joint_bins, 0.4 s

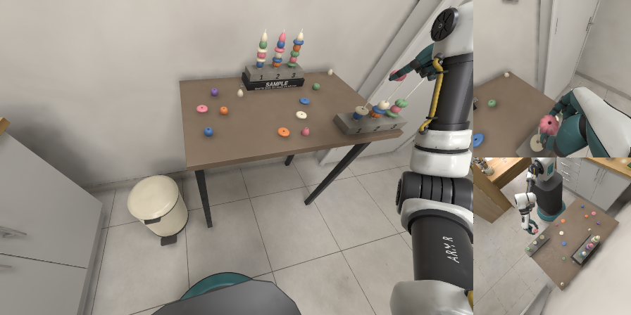R joints 68 54 94 27 -107 67, 553 -585 208, 45 15 -88, 31 -95 0, 19, tips 15 24 124, 15 70 125, 6 45 63, -10 42 56, -22 42 51. Torso joints 139. Base. Head -14 37. Camera 205 -27 410, 59 -19 -79, -24 -97 6

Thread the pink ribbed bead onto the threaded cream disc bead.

123 123 127 123 133 130 9 128 128 128 128 128 128 128 128 128 128 128 128 128 128 128 128 128 128 128 128 128
